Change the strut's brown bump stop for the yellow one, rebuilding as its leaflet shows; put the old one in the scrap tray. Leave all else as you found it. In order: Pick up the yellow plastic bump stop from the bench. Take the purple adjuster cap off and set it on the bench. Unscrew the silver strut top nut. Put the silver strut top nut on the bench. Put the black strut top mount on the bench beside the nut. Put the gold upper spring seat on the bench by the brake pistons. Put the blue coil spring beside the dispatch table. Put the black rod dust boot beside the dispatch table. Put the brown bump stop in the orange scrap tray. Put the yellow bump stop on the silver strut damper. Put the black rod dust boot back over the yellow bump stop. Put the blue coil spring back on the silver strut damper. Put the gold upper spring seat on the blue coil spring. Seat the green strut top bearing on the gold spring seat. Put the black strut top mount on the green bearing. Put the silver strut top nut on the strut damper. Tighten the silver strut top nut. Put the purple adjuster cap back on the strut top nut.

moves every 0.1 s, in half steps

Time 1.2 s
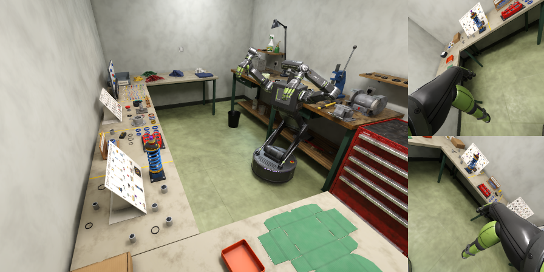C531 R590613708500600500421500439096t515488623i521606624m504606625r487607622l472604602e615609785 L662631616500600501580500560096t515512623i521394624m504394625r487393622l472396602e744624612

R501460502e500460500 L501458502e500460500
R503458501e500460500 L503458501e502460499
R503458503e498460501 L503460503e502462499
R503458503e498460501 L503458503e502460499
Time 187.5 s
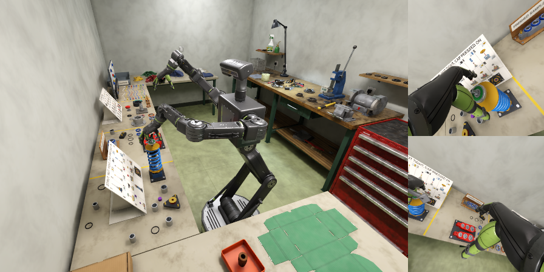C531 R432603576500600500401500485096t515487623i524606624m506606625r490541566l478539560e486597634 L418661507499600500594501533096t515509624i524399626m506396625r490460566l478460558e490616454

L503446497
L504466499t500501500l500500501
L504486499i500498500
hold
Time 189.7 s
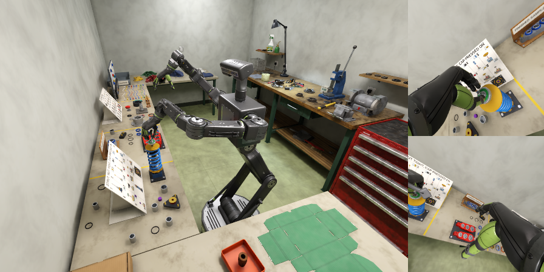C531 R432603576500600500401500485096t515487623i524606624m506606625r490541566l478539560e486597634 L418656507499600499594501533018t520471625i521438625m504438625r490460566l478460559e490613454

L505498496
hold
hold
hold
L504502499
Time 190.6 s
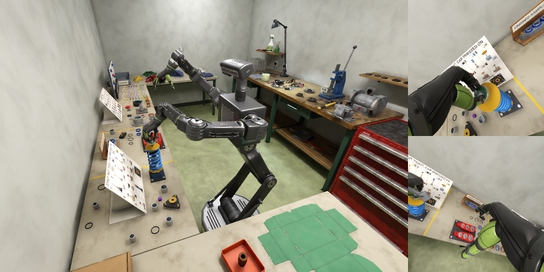C531 R432603576500600500401500485096t515487623i524606624m506606625r490541566l478539560e486597634 L418661507499600499594501533018t520472625i521438625m504438625r490460566l478460559e490615454

L503532497t499501500
L504536499t498500500i499498500
L504536499t497500500i499497501m501499502
L503534497t496500500i499497501
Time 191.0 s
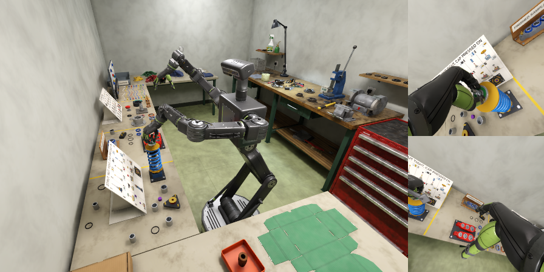C531 R433602576500600500401500485096t515487623i524606624m506606625r490541566l478539560e485597634 L418663507498600500594502533018t519472624i521438625m504439625r490460566l478460559e490617454

L503532497i500496502
L503530497t495500501m500496503
L505530496i501495502m500495503
L504530494
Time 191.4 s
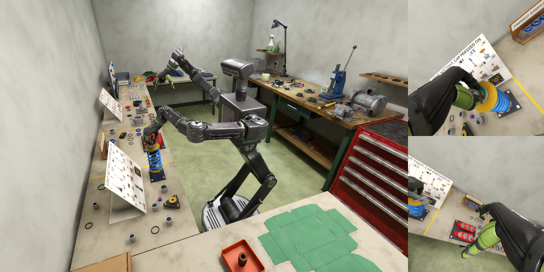C531 R433602576500600500401500485096t515487623i524606624m506606625r490541566l478539560e485597634 L418666507498600500594502533018t517471625i521437626m505438626r490460566l478460559e490618454

L504530494
L502528495
hold
L502526493t498501499i500501499m499500499
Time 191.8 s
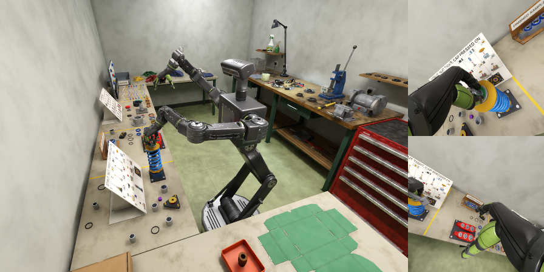C531 R433602576500600500401500485096t515487623i524606624m506606625r490541566l478539560e485597634 L418667507498600500594502533018t516470625i521437627m505438626r490460566l478460559e490619454

L502528493t498502499i500500499m499500498
Lt497502498i500498499m498500498
Li500500499m499500499
L504526494t496500499
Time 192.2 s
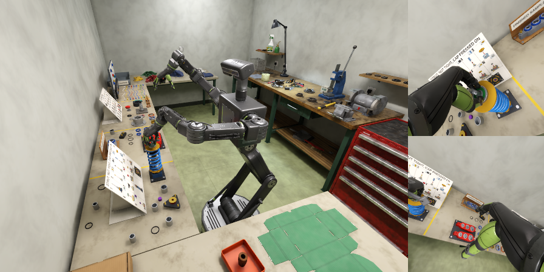C531 R433602576500600500401500485096t515487623i524606624m506606625r490541566l478539560e485597634 L418667507498600500594502533020t516473623i521437625m503438624r490460566l478460559e490619454

Lt496498501i500501500m501500501
Li500502501m502500502
hold
Lm500499501
L504518494t497499500i500501500
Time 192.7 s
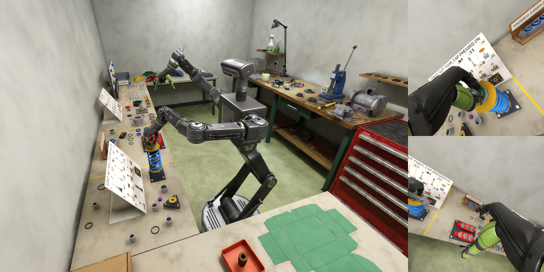C531 R433602576500600500401500485096t515487623i524606624m506606625r490541566l478539560e485597634 L418667507498600500594502533019t515472624i521437626m505439625r490460566l478460559e490619454

L504498494t499500500i500500499m500499500
L506470493t500502500i500498500m500498500
L507434491t501505500i500494500m500495500
L515430483t501517500i501482500m500482500
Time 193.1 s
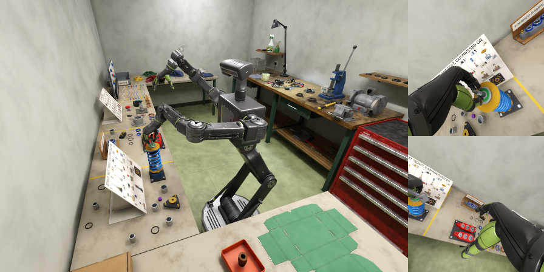C531 R432603575500600500401500485096t515487623i524606624m506606625r490541566l478539560e485597634 L418661506499600500594501533022t515473624i521435625m504436625r490460566l478460559e490615453

L527476464t500527500i501472500m501471500
L536526443t500533499i501465499m501465500e516514438
L540554426t500526499i501474499m502473500e524524424
L539564424i501486498e527530427
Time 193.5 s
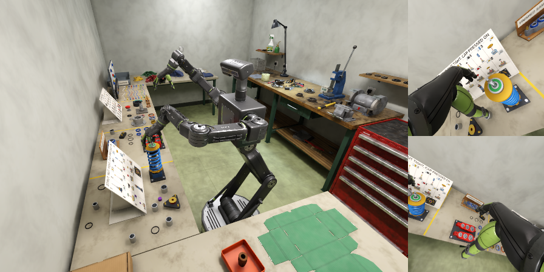C531 R432602576500600500401500485096t515487623i524606624m506606625r490541566l478539560e486597634 L425663495499600499594502533093t515507624i523398625m505399626r490460566l478460559e494616440

L542566426e533532427
L542564427t500502500
L542562427
L542564427
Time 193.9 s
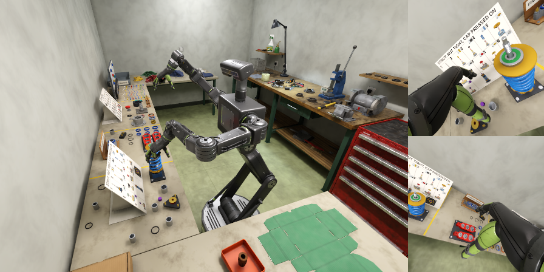C531 R432603575500600500401500485096t515487623i524606624m506606625r490541566l478539560e486598634 L433678479499600500594501533096t515513623i523396625m506394626r490460566l478460559e503624424

L542564426
L540564426501502497500
L541566424e555526448
L542564426e556520452
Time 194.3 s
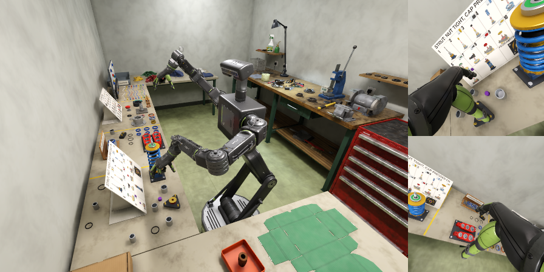C531 R432602575500600500401500485096t515487623i524606624m506606625r490541566l478539560e486598634 L442693462500600500595500532096t515513623i523396625m506394626r490460566l478460559e515631411

L542564427
L539564431
L532562440
L525560456
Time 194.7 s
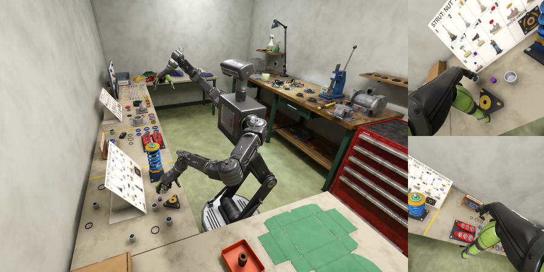C531 R432602575500600500401500485096t515487623i524606624m506606625r490541566l478539560e486598634 L451707448500600500595500532096t515513623i523396625m506394626r490460566l478460559e527637403

L514554475
L506542489e501516504
L504522499
hold
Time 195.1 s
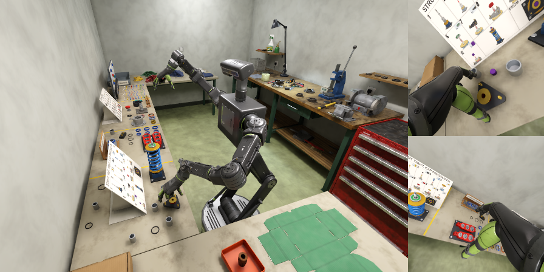C531 R432602575500600500401500485096t515487623i524606624m506606625r490541566l478539560e486598634 L453717444500600500595500532096t515513623i523396625m506394626r490460566l478460559e529641403

hold
L502496499
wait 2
L500498500
hold
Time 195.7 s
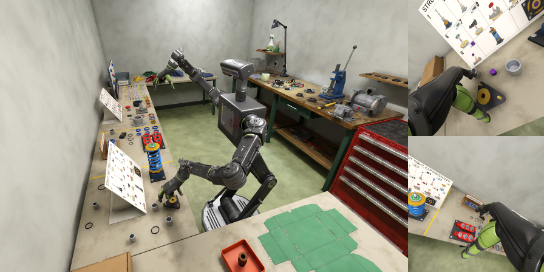C531 R432603575500600500401500485096t515487623i524606624m506606625r490541566l478539560e486598634 L452716444500600500595500532096t515513623i523396625m506394626r490460566l478460559e529641403

L500498500
hold
hold
L502516499
L503534497
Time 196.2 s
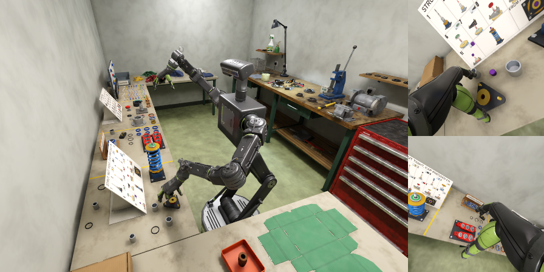C531 R432603575500600500401500485096t515487623i524606624m506606625r490541566l478539560e486598634 L452718445500600500595500532096t515513623i523396625m506394626r490460566l478460559e529642404

L503538497
L502534499500502500500
L502528499
L502520499
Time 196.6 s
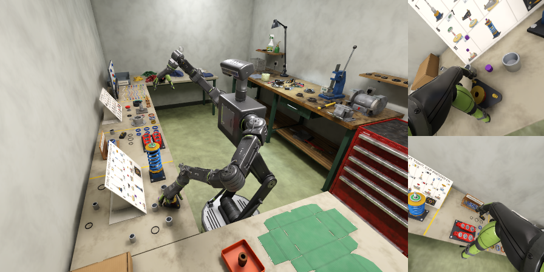C531 R432603575500600500401500485096t515487623i524606624m506606625r490541566l478539560e486598634 L452726444500600500595500531096t515513623i523396625m506394626r490460566l478460559e529646405

L502508499
hold
hold
Lt500495501i501504500m500505499
Li501504500
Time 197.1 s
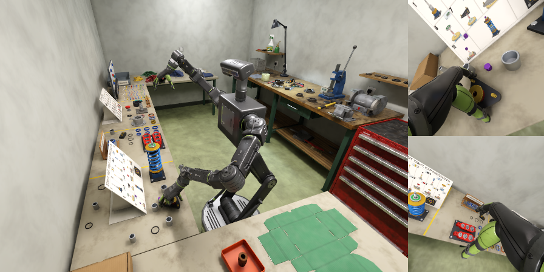C531 R432603575500600500401500485096t515487623i524606624m506606625r490541566l478539560e486598634 L452727444500600500595500531096t515511623i523398625m506395626r490460566l478460559e529647405

Lt500495501m500504500
Lt500493500i500495498m500506500
Li500493498m500506500
Lt500494500m500505500
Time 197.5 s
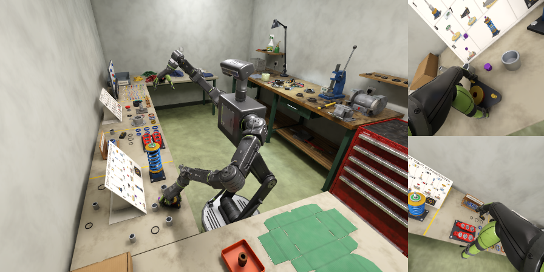C531 R432603575500600500401500485096t515487623i524606624m506606625r490541566l478539560e486598634 L452727444500600500595500531087t515504624i523401626m506402625r490460566l478460559e529647405

Lt500494501i500498499r500500499
Lt500480502i500506502m500510501r500500497l501500499
L502498499t501467500i499513503m500517500l501500497
Lt501464498i499514502m500521499r500500497
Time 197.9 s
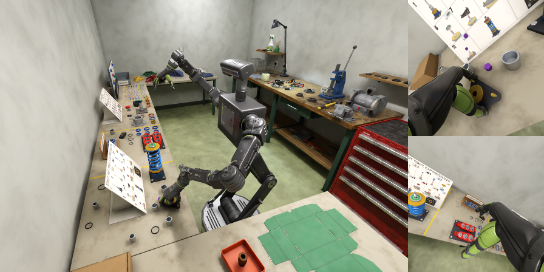C531 R432603575500600500401500485096t515487623i524606624m506606625r490541566l478539560e486598634 L452727444500600500595500531082t515499625i524402627m506402625r490460564l479460558e529647405

L502490499i498515502r500500497
L502472499m501521498r500500497l501500498e498482494
L498448505r500500497l501499498e495472493
L495428510r500500497l500499498e493466494
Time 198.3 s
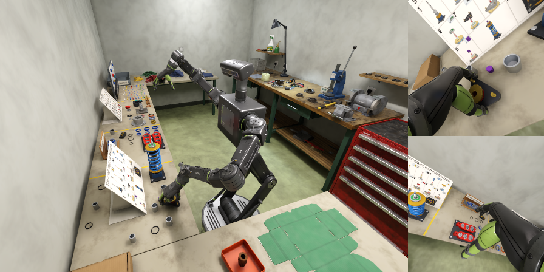C531 R432603575500600500401500485096t515487623i524606624m506606625r490541566l478539560e486598634 L452722445500600500595500532080t516498625i524403627m505403625r490460561l479460555e529644404

R504496500 L490418523e485462500
L482416535r500499497l500500498e473466508
L477418546e464466517
L476418548l500499498e458464523
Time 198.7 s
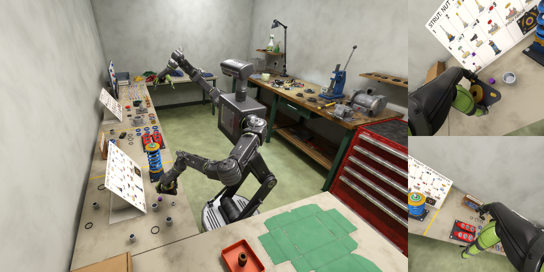C531 R432603575500600500401500485096t515487623i524606624m506606625r490541566l478539560e486598634 L448705452500600500595500531080t516498625i524403627m505403625r491459558l479460553e524636405

L473416551e458464525
L475418551r499499499e458464529
L473414551e456460535
L473414551e458460536
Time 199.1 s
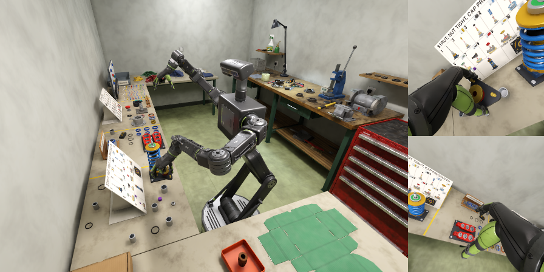C531 R432602576500600500401500485096t515487623i524606624m506606625r490541566l478539560e486598635 L441686463500600500595500531080t516498625i524403627m505403625r490459556l478458551e514628412

Re500500500 L475416551t500466497r500498499l500500499e460460540
L474416549e461458543
L474416549e464460544
L475416551e464458551
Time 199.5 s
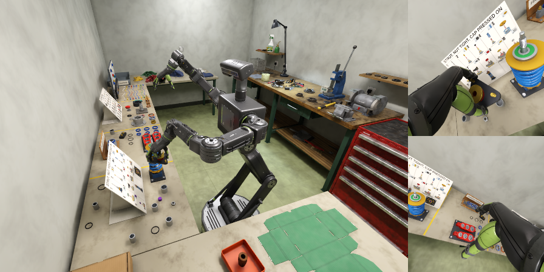C531 R432602576500600500401500485096t515487623i524606624m506606625r490541566l478539560e486597635 L435669474500600500595500531080t515498625i524403627m505403625r490457556l478458551e506619420

L473418551e466458554
L473422556e466464561
L467432563501498502500e465468570
L462452573e465474580
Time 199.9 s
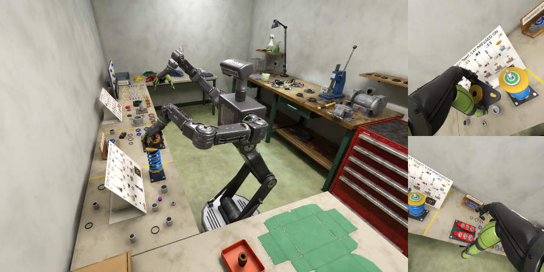C531 R432602576500600500401500485096t515487623i524606624m506606625r490541566l478539560e486597634 L427652487500600500595500532080t515498625i524403627m505403625r490457556l478458551e498610434

L459472576e467484586
L461486576e468494592
L468498562e475504579
L479510540e484510553
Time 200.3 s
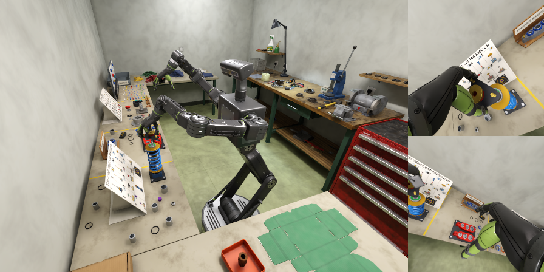C531 R432603576500600500401500485096t515487623i524606624m506606625r490541566l478539560e486597634 L418649504500600500595500532080t515498625i524403627m505403625r490457556l478458551e492608452

L490512519t501467497i496514502m502520498e492508529
L500504504
hold
hold
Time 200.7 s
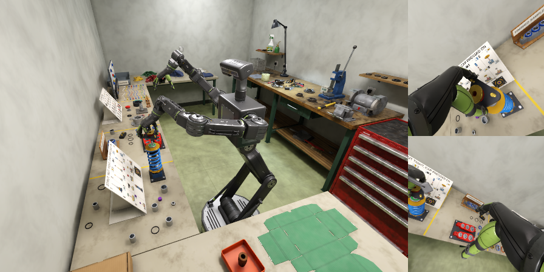C531 R432602575500600500401500485096t515487623i524606624m506606625r490541566l478539560e486597634 L416651506500600500595500532081t515499625i524403627m505403625r490457556l478458551e491609455

hold
hold
hold
L504496500
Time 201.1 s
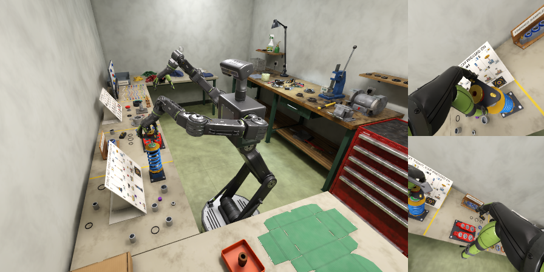C531 R432603576500600500401500485096t515487623i524606624m506606625r490541566l478539560e486597634 L416651506500600500595500532080t515499625i524403627m505403625r490457556l478458551e491609455

hold
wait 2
L504500499
L504504499
L504506499
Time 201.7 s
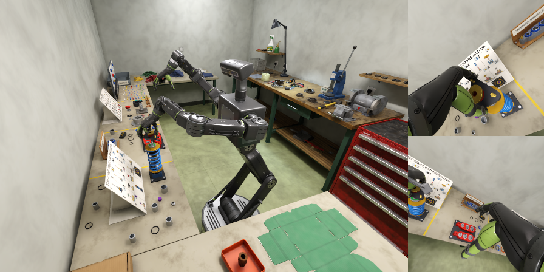C531 R432602576500600500401500485096t515487623i524606624m506606625r490541566l478539560e486597634 L417652507500600500595500532081t515499625i524403627m505403625r490457556l478458551e491610455

L503508497
L503508497500502500500
L504508499
L504508499
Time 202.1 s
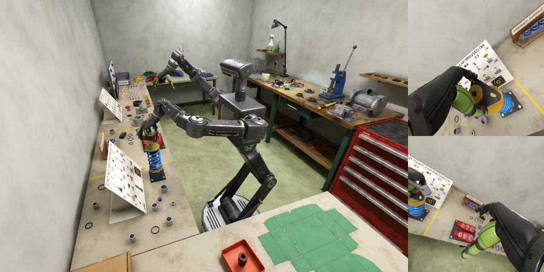C531 R432602576500600500401500485096t515487623i524606624m506606625r490541566l478539560e486597634 L417655506500600500595500531081t515499625i524403627m505403625r490457556l478458551e490611454

L504508499
L504506499
L504506499
L504508499
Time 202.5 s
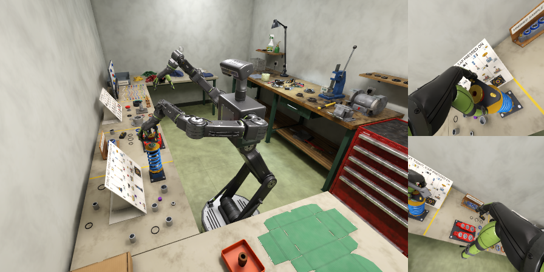C531 R432602576500600500401500485096t515487623i524606624m506606625r490541566l478539560e486597634 L417657506500600500595500531081t515499625i524403627m505403625r490457556l478458551e490612454

L503508497
L504508499
L504508499
L504506499
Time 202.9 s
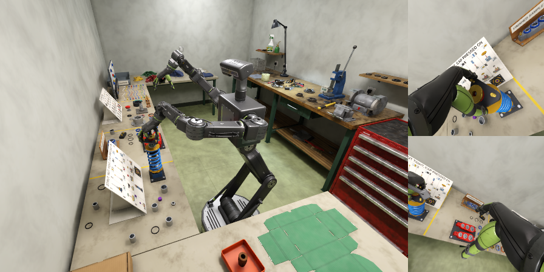C531 R432602576500600500401500485096t515487623i524606624m506606625r490541566l478539560e486597634 L417660506500600500595500531080t515498625i524403627m505403625r490457556l478458551e490614454

L504506499
L504508499
L504508499
L504508499
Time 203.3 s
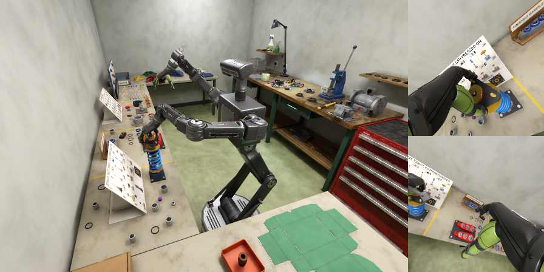C531 R432602576500600500401500485096t515487623i524606624m506606625r490541566l478539560e486597634 L417662506500600500595500531080t515498625i524403627m505403625r490457556l478458551e490615454

L504508499
L504508499
L504512499
L502510499i496515502m503521499
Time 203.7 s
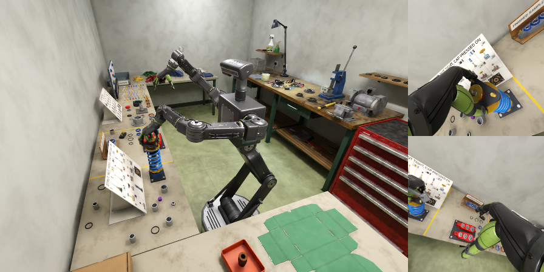C531 R432603576500600500401500485096t515487623i524606624m506606625r490541566l478539560e486597634 L417665506500600500595500531081t515498625i524403627m505403625r490457556l478458551e490617454

L502506499
L504506499
L504506499
L504506499
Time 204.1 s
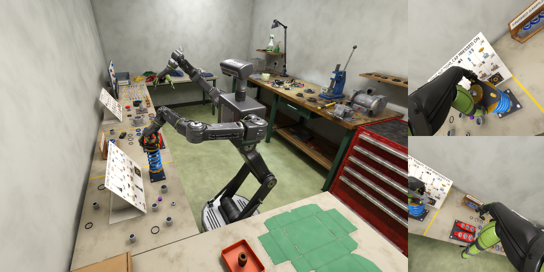C531 R432602576500600500401500485096t515487623i524606624m506606625r490541566l478539560e486597634 L417667506500600500595500531081t515499625i524403627m506403626r490457556l478458551e490618454

L504504499
hold
hold
L502496499500500500500
hold
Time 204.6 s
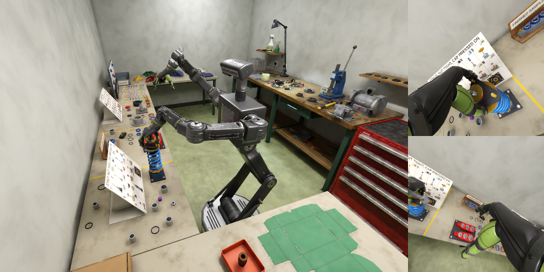C531 R432602576500600500401500485096t515487623i524606624m506606625r490541566l478539560e486597634 L417667506499600500595501531081t515499625i523403627m506403626r490457556l478458551e490618454

hold
L504498499
L504496499
hold
hold
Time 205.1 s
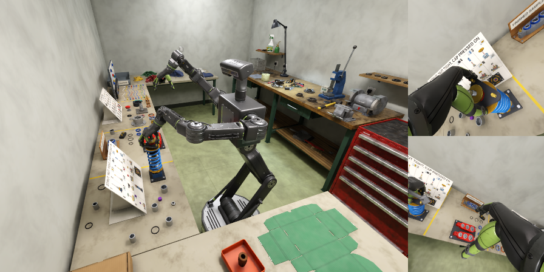C531 R432602576500600500401500485096t515487623i524606624m506606625r490541566l478539560e486597634 L417667506500600500595501531081t515499625i523403627m506403626r490457556l478458551e490618454

Lt502467498
L504498499t502475499i497511501m501516499
Lt500491501i499504501m501505500
Lt500501500i500499500m500499500
Lt500503500i500497499m500497500
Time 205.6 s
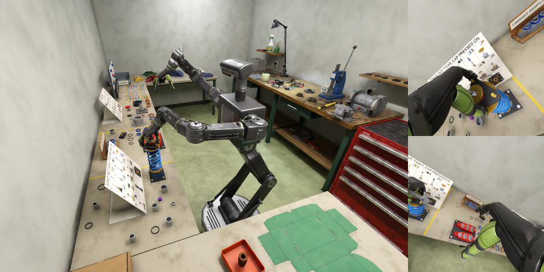C531 R432602576500600500401500485096t515487623i524606624m506606625r490541566l478539560e486597634 L417667506500600500595501531084t515501625i524401626m505401625r490457556l478458551e490618454

Lt500504500m500495500
Lt500509499i499496499m501494500r500502504l500501504
Li500493498l500501503
Li500491497m501499500r500502507l501502506
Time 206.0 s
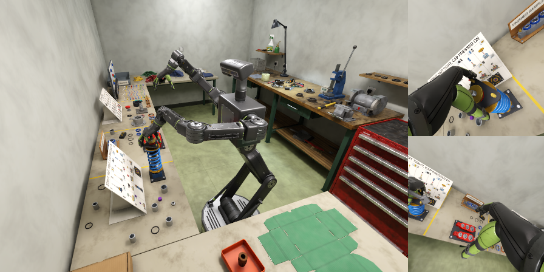C531 R432602576500600500401500485096t515487623i524606624m506606625r490541566l478539560e486597634 L417667507500600500595501531096t515510624i524397625m506396625r490459559l478460554e490618454

Li500495499r500500504l500500503
L504500499i501500500r500500502l500500503
L503504497i500502501r500500502l500500502
Li500502501
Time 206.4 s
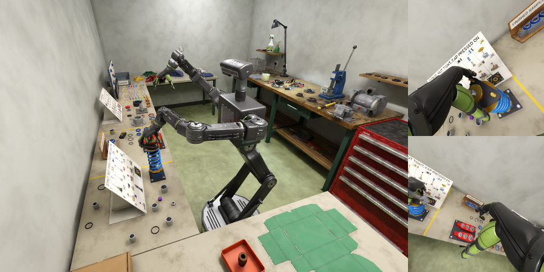C531 R432602576500600500401500485096t515487623i524606624m506606625r490541566l478539560e486597634 L417668506500600500595500531096t515510624i524395625m507396625r490459563l478460558e490619454

L504494499r500500502
L504468499r500500502l501500501
L504442499
L504422499
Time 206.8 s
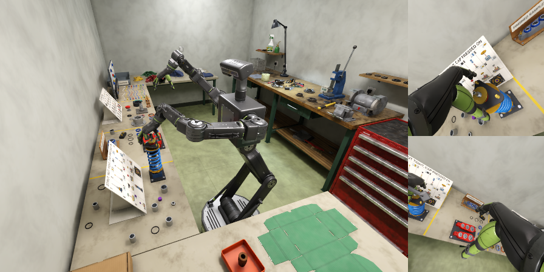C531 R432602576500600500401500485096t515487623i524606624m506606625r490541566l478539560e486597634 L417660506499600500595501531096t515510624i524396625m507396625r490459565l479460559e490616454

L504416500l500501501
L504444500
hold
hold
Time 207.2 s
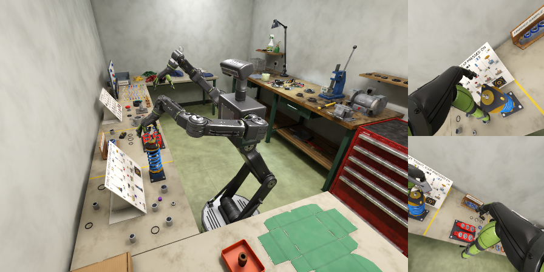C531 R432602576500600500401500485096t515487623i524606624m506606625r490541566l478539560e486597634 L417650506499600500595501531096t515510624i524396625m507396625r490459566l478461560e491610455

hold
hold
L515500479t500492501i500505501m500505500e503496481
L527502459t500486501i500511501m500512500e513496452
